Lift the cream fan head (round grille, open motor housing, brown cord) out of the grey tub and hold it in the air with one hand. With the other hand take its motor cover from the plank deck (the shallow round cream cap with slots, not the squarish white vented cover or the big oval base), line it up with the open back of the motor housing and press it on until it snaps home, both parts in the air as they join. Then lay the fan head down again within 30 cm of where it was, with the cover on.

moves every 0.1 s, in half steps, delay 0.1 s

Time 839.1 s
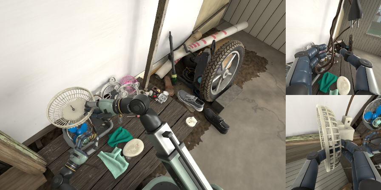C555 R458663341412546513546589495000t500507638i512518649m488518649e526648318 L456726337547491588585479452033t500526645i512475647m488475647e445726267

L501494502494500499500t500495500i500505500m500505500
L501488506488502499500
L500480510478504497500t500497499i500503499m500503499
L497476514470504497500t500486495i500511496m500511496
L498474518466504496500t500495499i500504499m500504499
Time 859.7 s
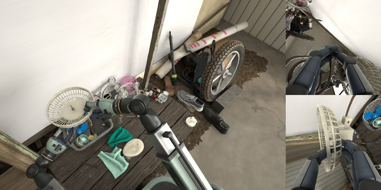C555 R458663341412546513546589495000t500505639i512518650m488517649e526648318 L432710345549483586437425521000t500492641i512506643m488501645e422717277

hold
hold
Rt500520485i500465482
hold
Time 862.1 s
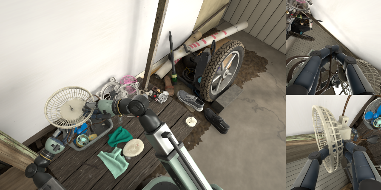C555 R457664341412545513545589495000t500506639i512518650m488518650e526649318 L429713346549483586438425521000t500492641i512506643m488501645e419719278

hold
hold
hold
hold
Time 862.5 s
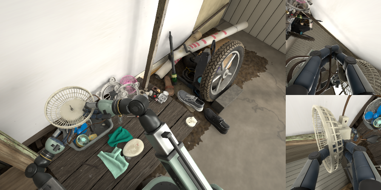C555 R457664341412545513545589495000t500507639i512518650m488518650e526649318 L429713346549483586438425521000t500492641i512506643m488501645e419719278

hold
hold
hold
hold
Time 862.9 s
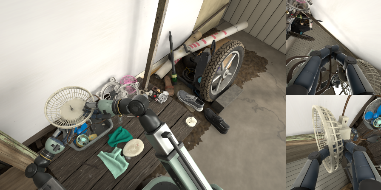C555 R457664341412545513545589495000t500506639i512518650m488518650e526649318 L429713346549483586438425521000t500492642i512506643m488501645e419719278

hold
hold
hold
hold
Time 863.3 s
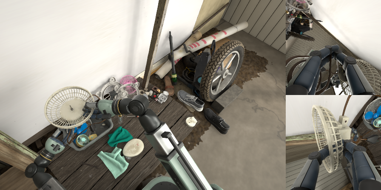C555 R457664341412545513545589495000t500507639i512518650m488518650e526649318 L429713346549483586438425521000t500492641i512507643m488501645e419719278

hold
hold
L500500498
L509492496
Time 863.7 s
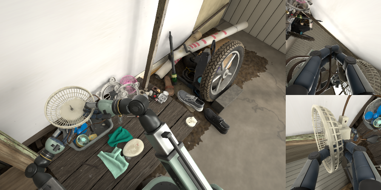C555 R457664341412545513545589495000t500507639i512518650m488518650e526649318 L429713346549483586438425521000t500492641i512506643m488501645e419719278

L520486492497500495500
L531484491494502490500
L541494491488504479500
L549504491482506469500
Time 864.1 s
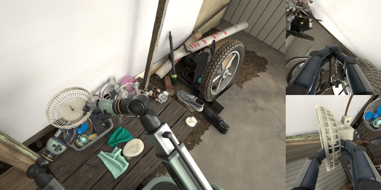C555 R458663341412546513545589495000t500505639i512518649m488517649e526648318 L433711344549484586435428523000t500492642i512506643m488502645e424717276

Rm500465481 L551514491479506464500
L554516490480508463500
L554514490480508463500
L554508490478508462500
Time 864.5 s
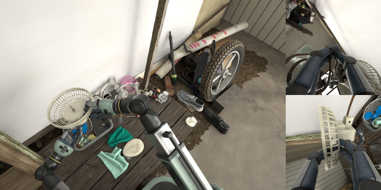C555 R458663341412546513546589495000t500505639i512518649m488517649e526648318 L443714343548483586422447534000t500492641i512507643m488502645e433720274

L551504491478508462500
L553502492478508462500
L553502492478508462500
L552500489479506464500
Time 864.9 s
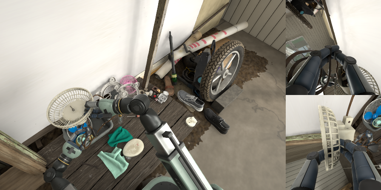C555 R458663341412546513546589495000t500506639i512518649m488517649e526648318 L452715341549484586414472543000t500492641i512507643m488502644e442720272

L543500491482506469500
L534500494487506476500
L519498496491504486500
L509504498
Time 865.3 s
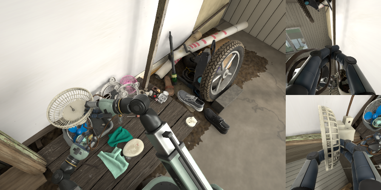C555 R458663341412546513546589495000t500506639i512518649m488517649e526648318 L459715340549484586413493548000t500492641i512507643m488502644e448721270

L504532499
L506560501
L506554501
L504536501
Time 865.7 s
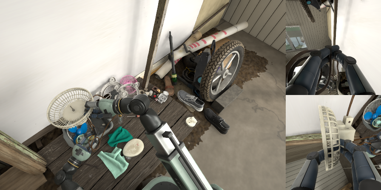C555 R458664341413547513547588495000t500506638i512520650m488519649e526649318 L460721340549483586413495548000t500492641i512507643m488502644e448726271

hold
hold
L500516498498500500500
hold
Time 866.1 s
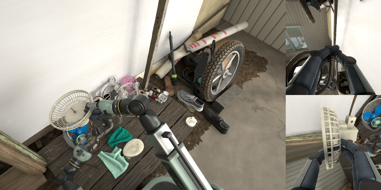C555 R458665341413547513547588495000t500508639i512522650m488521650e526649318 L461722340549483586413494548000t500492641i512507643m488502645e448727271

hold
hold
hold
hold
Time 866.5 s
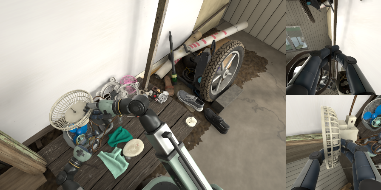C555 R458665341413547513547588495000t500508639i512522650m488521650e526649318 L460722340549483586413494548000t500492641i512507643m488502645e448727271

hold
hold
hold
hold
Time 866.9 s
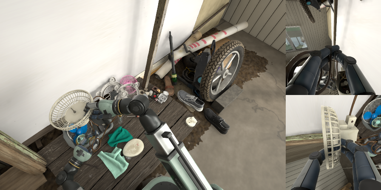C555 R458664341413547513547588495000t500509639i512522650m488522650e526649318 L460722340549483586413494548000t500492641i512507643m488502645e448727271

hold
hold
hold
hold
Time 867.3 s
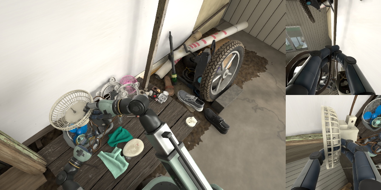C555 R458664341413547513546588495000t500509638i512522650m488522650e526649318 L460722340549483586413494548000t500492641i512507643m488502645e448727271

hold
hold
hold
hold
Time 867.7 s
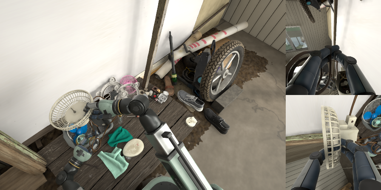C555 R458664341413547513546588495000t500509638i512523650m488522650e526649318 L460722340549483586413494548000t500492641i512507643m488502645e448727271

hold
hold
hold
hold
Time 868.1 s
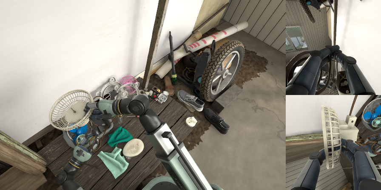C555 R458664341413547513547588495000t500509638i512523650m488522650e526649318 L460722340549483586413494548000t500492641i512507643m488501645e448727271

hold
Rt500515487m500459479
hold
hold
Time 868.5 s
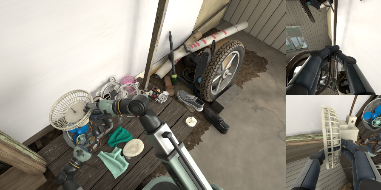C555 R458664341413547513546588495000t500509638i512523650m488522650e526649318 L460722340549483586413494548000t500492641i512507643m488501645e448727271

hold
hold
hold
L502508500
